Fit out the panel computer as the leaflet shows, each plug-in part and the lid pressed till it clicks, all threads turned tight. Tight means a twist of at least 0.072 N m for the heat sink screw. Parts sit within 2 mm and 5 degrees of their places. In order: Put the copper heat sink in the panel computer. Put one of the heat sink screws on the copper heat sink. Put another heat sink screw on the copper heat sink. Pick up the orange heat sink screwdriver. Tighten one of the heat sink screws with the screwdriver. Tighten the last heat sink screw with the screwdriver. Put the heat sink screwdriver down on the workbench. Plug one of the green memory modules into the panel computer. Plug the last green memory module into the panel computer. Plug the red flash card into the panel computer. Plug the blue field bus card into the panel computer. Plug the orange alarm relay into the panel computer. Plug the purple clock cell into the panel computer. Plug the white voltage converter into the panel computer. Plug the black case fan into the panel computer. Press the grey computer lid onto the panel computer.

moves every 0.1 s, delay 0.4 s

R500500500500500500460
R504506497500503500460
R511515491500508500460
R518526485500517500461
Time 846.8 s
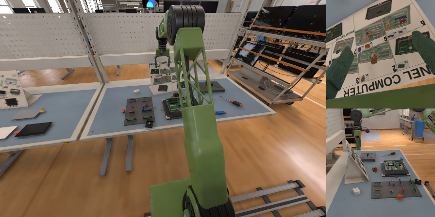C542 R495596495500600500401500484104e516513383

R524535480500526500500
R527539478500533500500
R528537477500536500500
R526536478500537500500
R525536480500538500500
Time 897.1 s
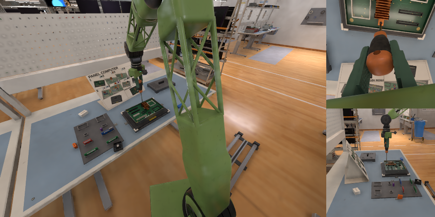C542 R454606425500600500459500409031e501486336

R500500501500459500500
R500500500500459500500
R500501500500464500500
R500503500500480500500
R500505500500499500500
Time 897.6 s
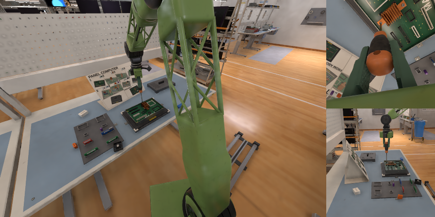C542 R454606425500600500534500406031e501486336

R500504500500520500500
R500503500500535500500
R500503500500541500500
R500503500500542500500
R500503500500542500500
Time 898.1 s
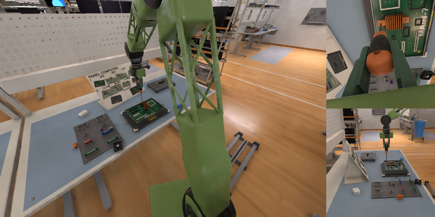C542 R454607425500600500572500431031e501486337

R500503500500542500500
R500503500501542500500
R500503500501542500500
R500503500500542500500
R500503500500542500500
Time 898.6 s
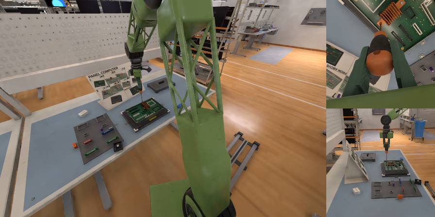C542 R454607425500600500510500401031e501486337

R500503500500542500500
R500503500500542500500
R500503500500542500500
R500503499500542500500
R499503500500542499500
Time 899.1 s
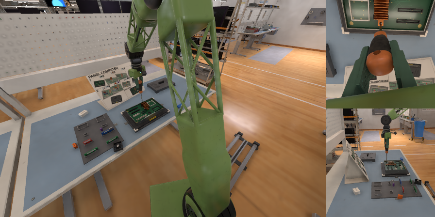C542 R454607425500600500438500421031e501486337

R499503500500542499500
R500503500500542500500
R500503500500542500500
R500503500500542500500
R500503500500542500500
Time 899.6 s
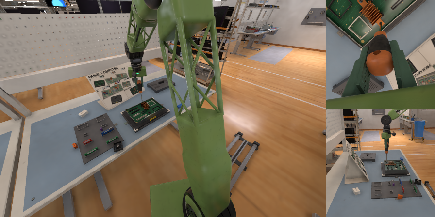C542 R454607425500600500401500486031e501486337

R500503500500542500500
R499503500500542500500
R499503500500542499500
R500503500500542500500
R500503501500542500500
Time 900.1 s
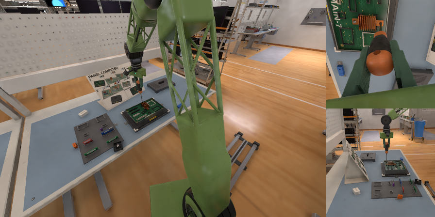C542 R454607425500600500419499559031e501486337

R500503500500543500500
R500503501500543500500
R500503500500542500500
R500503500500542500500
R500503500500542500500
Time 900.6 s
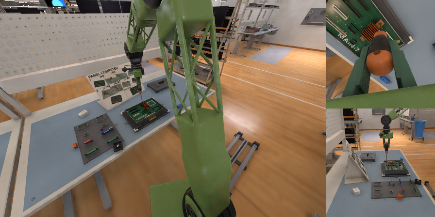C542 R453607425500600500483500599031e501486337

R500503500500534500500
R500503501500518500500
hold
R500503500
R500503500500501500500
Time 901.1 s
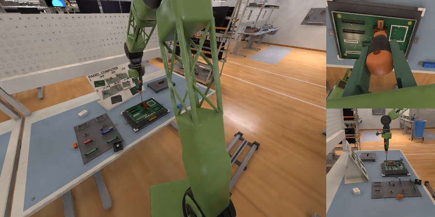C542 R453607425500600500557500582031e501486337

R500502500
R500499500
R499497500500493500500
R499497500500476500500
R500498500500464500500
R500500499500460500500
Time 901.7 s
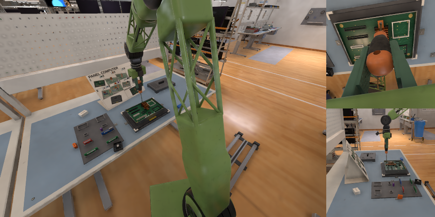C542 R454607425500600500569500572031e501486337

R500500499500459500500
R500500500500459500500
R500499500500459500500
R500500499500459500500
R500500499500459500500
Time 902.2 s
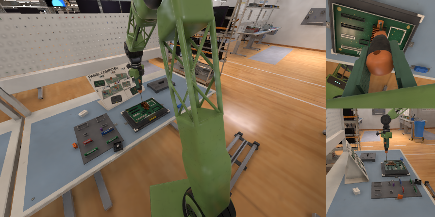C542 R453606425500600500530500595031e501486336

R500500500500459500500
R501499500500459500500
R501500500500459500500
R500500500500459500500
R500500500500459500500
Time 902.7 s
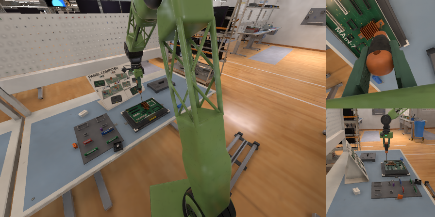C542 R453606425500600500455500589031e501486336

R501500500500459500500
R501500500500459500500
R500500500500459500500
R500499500500459500500
R501499500500459500500
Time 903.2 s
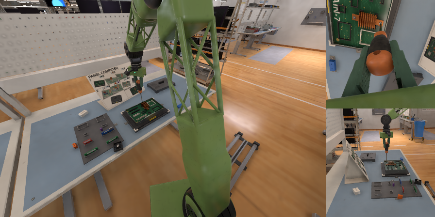C542 R454606425500600500405500533031e501486336

R501500500500459499500
R500500500500459500500
R499500500500459500500
R500500501500459500500
R500500501500459500500
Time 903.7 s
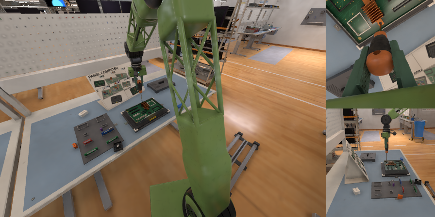C542 R454606425500600500409500457031e501486336

R501500501500459500500
R500499500500459500500
R500500500500459500500
R500500500500459500500
R500500500500459500500
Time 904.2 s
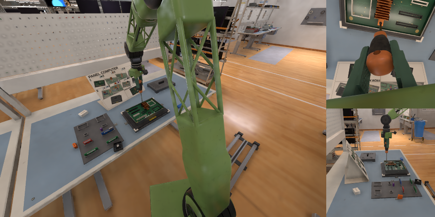C542 R454607425500600500465500406031e501486337

R500499500500459500500
R500500501500459500500
R500502501500470500500
R499505500500487500500
R500505499500508500500
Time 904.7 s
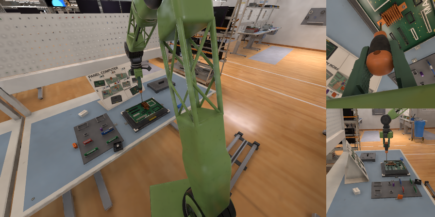C542 R454606425500600500540500408031e501486337

R500503500500527500500
R500503500500538500500
R500503500500541500500
R500503500500542500500
R500503500500542500500
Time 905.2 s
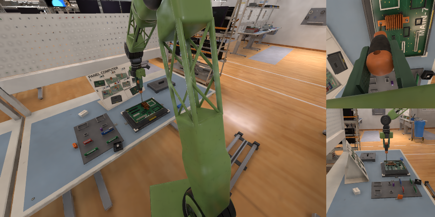C542 R454607425500600500570500429031e501486337

R500503499500542500500
R500503499501542500500
R500503500500543500500
R500503500500543500500
R500503500500542500500
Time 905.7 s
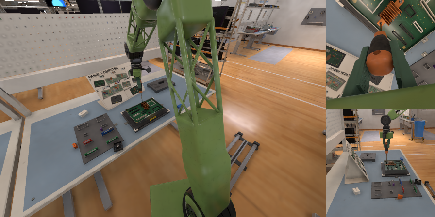C542 R454607425500600500505500400031e501486337

R500503500500542500500
R500503500500542500500
R500503499500542500500
R500503499500542500500
R500503500500542500500
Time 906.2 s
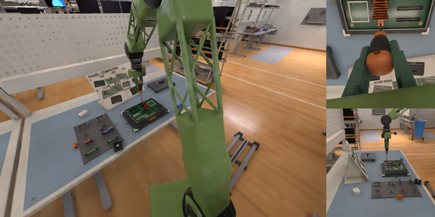C542 R454607425500600500434500425031e501486337

R500503500500542500500
R499503500500542500500
R499503500500542500500
R499503500500543500500
R500503500500543500500
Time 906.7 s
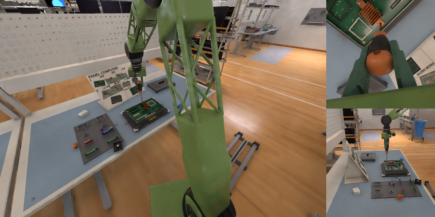C542 R454607425500600500400500492031e501486337

R500503500500542500500
R500503500500542500500
R500504500500542500500
R500504500500542500500
R500504500499542500500
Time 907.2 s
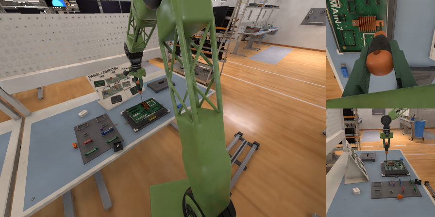C542 R453607425500600500423500564031e501486337

R499504500499542500500
R499504500500542500500
R500504500500542500500
R500504501500542500500
R500504501499541500500
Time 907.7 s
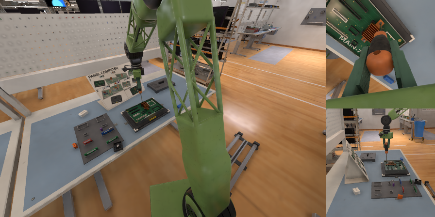C542 R453607425500600500489500599031e501486337

R500504500500529500500
hold
R500504500500503500500
hold
R500503500
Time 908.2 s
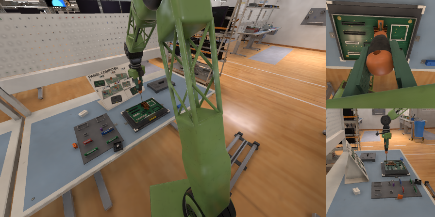C542 R453607425500600500561500579031e501486337

R500501500
R500498500500500500500
R500497500500487500500
R499498499500470500500
R499499499500461500500
R500500500500459500500
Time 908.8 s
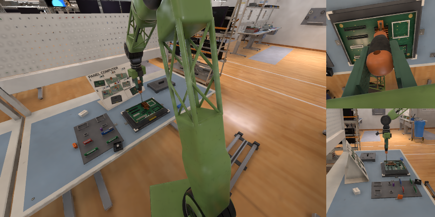C542 R453607425500600500569500573031e501486337

R500500500500459500500
R500500500500459500500
R500499499500459500500
R501500499500459500500
R500500499500459500500
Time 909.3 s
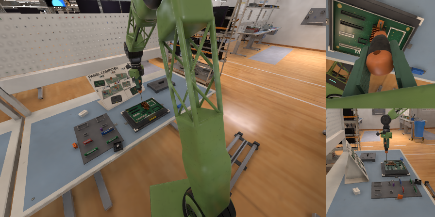C542 R453607425500600500523500597031e501486337

R500500500500459500500
R500500500500459500500
R501500500500459500500
R501499500500459500500
R500499500500460500500
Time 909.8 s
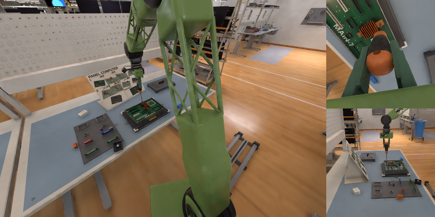C542 R453607425500600500449500586031e501486336

R500500500500460499500
R501500500500459499500
R501500500500459500500
R500500500500459500500
R500500500500459500500
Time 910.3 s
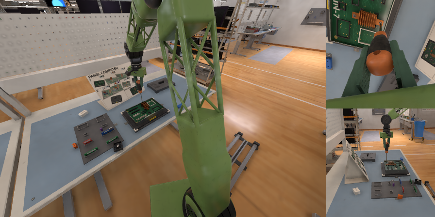C542 R454607425500600500404500527031e501486336

R500500500500459500500
R501500500500459500500
R500500500500459500500
R500500501500459500500
R500500501500459500500
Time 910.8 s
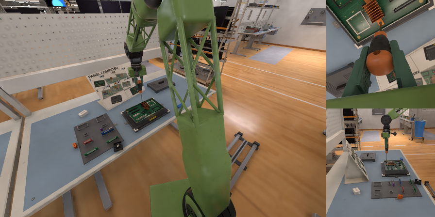C542 R454607425500600500412500452031e501486336

R500499500500459500500
R500499500500459499500
R500500501500459499500
R500500501500459500500
R500500500500459500500
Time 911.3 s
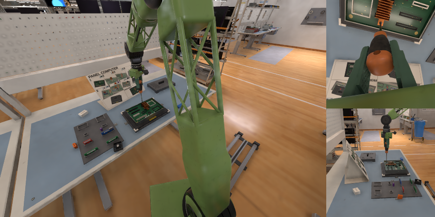C542 R454607425500600500470500405031e501486336

R500499500500459500500
R499500500500462500500
R500503500500476500500
R500506500500494500500
R500505500500516500500
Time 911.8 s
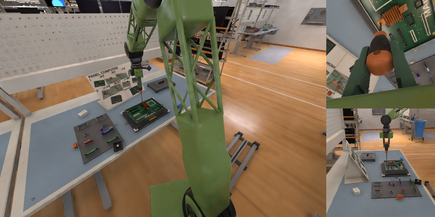C542 R454607425500600500545500411031e501486337

R500504500500533500500
R500504500500540500500
R500504500500541500500
R500504500500542501500
R500504500500543500500
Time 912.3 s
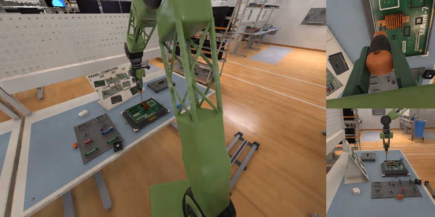C542 R454607425500600500567500426031e501486337

R500504500500542500500
R500504500500542500500
R500504500500542500500
R500504499500542500500
R500504499500542500500
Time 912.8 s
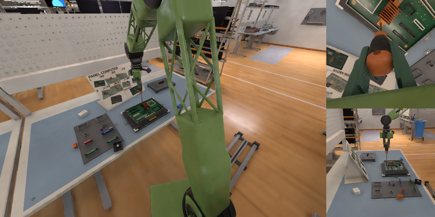C542 R454607425500600500498500400031e501486337

R500504500500543500500
R500504500500543500500
R500504499500542500500
R500504500500542500500
R499504500500542500500
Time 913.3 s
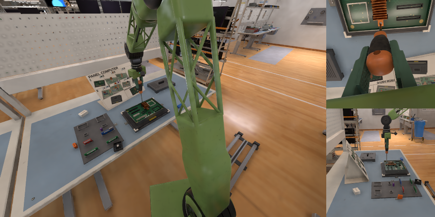C542 R454607425500600500430500429031e501486337

R500504500500542500500
R500504500500542500500
R500504500500542500500
R499504500500542500500
R499504500500542500500
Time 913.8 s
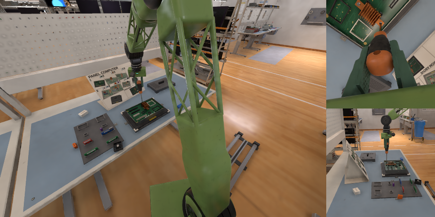C542 R454607425500600500400500498031e501486337

R499504500500543500500
R500504500500543500500
R500504500499542500500
R500504500500542500500
R500504500500542500500
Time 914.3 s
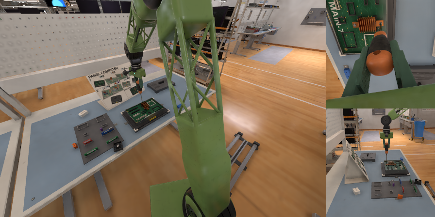C542 R453607425500600500427500568031e501486337

R500504500500542500500
R500504501499542500500
R500504500500542500500
R500504500500542500500
R500504500500537500500
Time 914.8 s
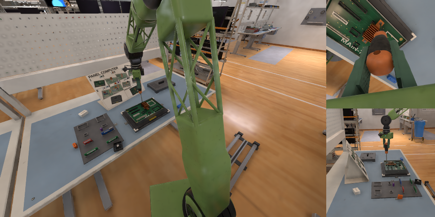C542 R453608425500600501496499600031e501486337

R500504501499522500500
R500504500
hold
R499504500500501500500
hold
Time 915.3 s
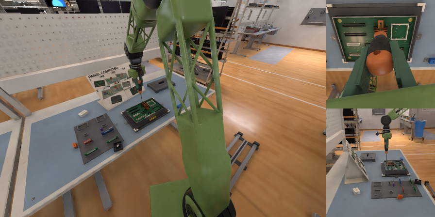C542 R453608425500600500564499577031e501486337

R500504500
R500503500
R500500500
R499498500500496500500
R500498499500480500500
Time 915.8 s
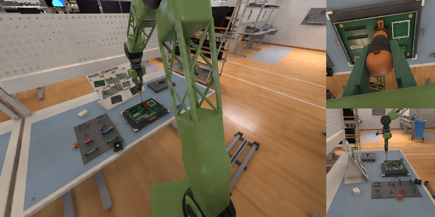C542 R453608425501600500569500572031e500486337

R500498499500466501500
R500499500500460500500
R500500500500459500500
R499500499500459500500
R500500499500459500500
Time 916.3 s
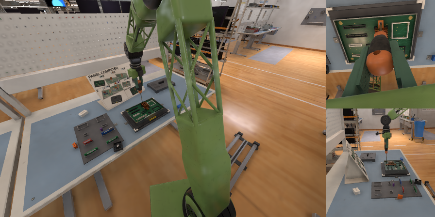C542 R453607425500600500559500581031e501486337

R500500499500459500500
R500500500500459500500
R501499500500459500500
R501500500500459500500
R500500500500459500500
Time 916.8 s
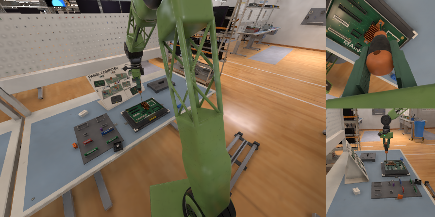C542 R453607425500600500487500599031e501486337

R500500500500459500500
R501500499500459499500
R501500500500459499500
R500500500500459500500
R500500500500459500500
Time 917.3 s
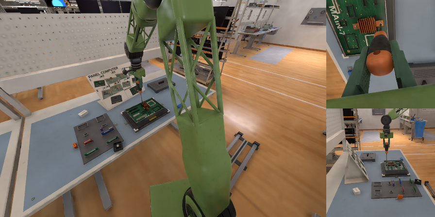C542 R453607425500600500422500562031e501486336

R500499500500459500500
R500499500500459500500
R501500500500459500500
R501500500500459500500
R500500501500459500500
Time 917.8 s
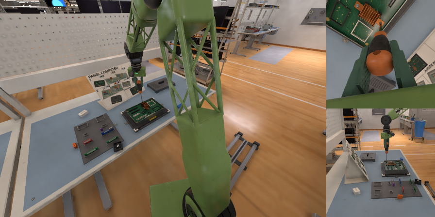C542 R454607425500600500401500490031e501486336

R500500501500459500500
R500500500500459499500
R500500500500459500500
R500500500500459500500
R501500501500459500500
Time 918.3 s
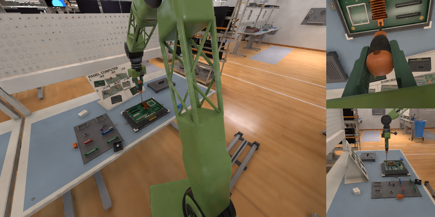C542 R454607425500600500436500423031e501486336

R500499501500459500500
R500500501500459500500
R499500500500459500500
R499500500500459500500
R500501500500467500500
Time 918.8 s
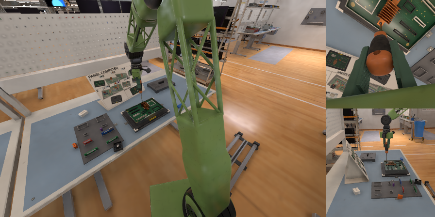C542 R454607425500600500507500400031e501486337

R500504500500483500500
R500505500500503500500
R500504500500523500500
R500504500500537500500
R500504500500542500500
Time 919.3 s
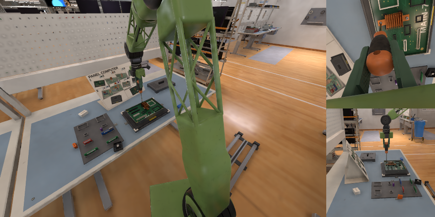C542 R454607425500600500572500430031e501486337

R500504500500542500500
R500504500500542500500
R500504500500542500500
R500504499500542500500
R500504499500542500500
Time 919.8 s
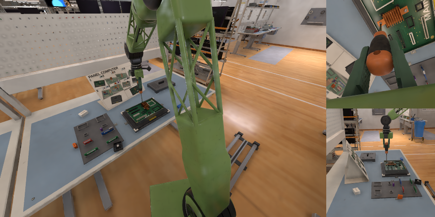C542 R454608425500600500538500407031e501486337

R500504499500542500500
R500504500500543500500
R500504500500543500500
R500504500500542500500
R500504499500542500500
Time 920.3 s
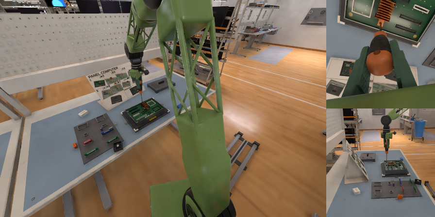C542 R454608425500600500463500407031e501486337

R500504500500542500500
R500504500500542500500
R500504500500542500500
R499504499500542500500
R499504500500542500500
